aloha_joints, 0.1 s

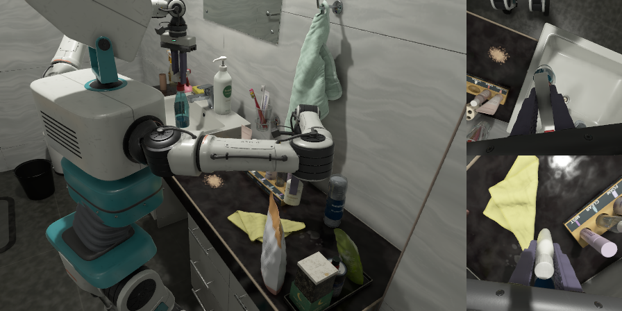R joints 101 62 -107 97 -85 82 -80, 466 -357 129, -1 1 -100, 92 39 -1, 28. L joints 135 30 -122 81 -52 92 -128, 488 200 353, -1 0 -100, -19 98 0, 21. Torso joints 379. Base. Camera -342 -742 778, 67 53 -52, 64 -77 3
[2.359, 0.529, -2.126, 1.419, -0.901, 1.601, -2.240, 0.16, 1.761, 1.088, -1.869, 1.688, -1.483, 1.435, -1.395, 0.22, 0.379, 0.000, 0.000, 0.000]

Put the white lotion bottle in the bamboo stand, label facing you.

[2.360, 0.529, -2.126, 1.419, -0.900, 1.602, -2.240, 0.13, 1.746, 0.963, -1.843, 1.683, -1.471, 1.433, -1.155, 0.20, 0.379, 0.000, 0.000, 0.000]
